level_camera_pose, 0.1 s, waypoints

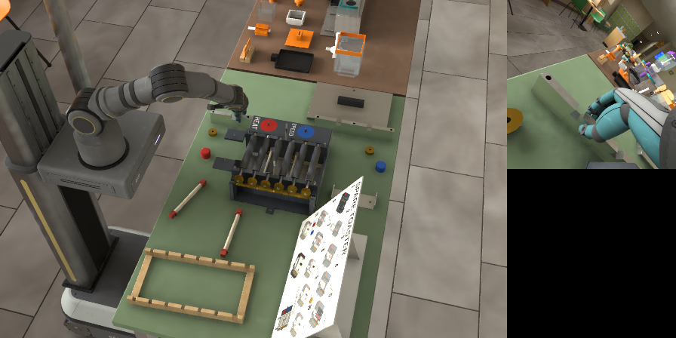R -87 1415 1412, 0 100 0, 22 0 97, 13, tips 12 26 104, 18 51 105, 3 51 105. Base. Camera 1458, -2 77 64, 100 3 0
R478854603500600500522500597013t500500500i500500500m500500500 B500500500

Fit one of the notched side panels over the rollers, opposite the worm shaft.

R478854603500600500523500597017t500499500i500503500m500503500
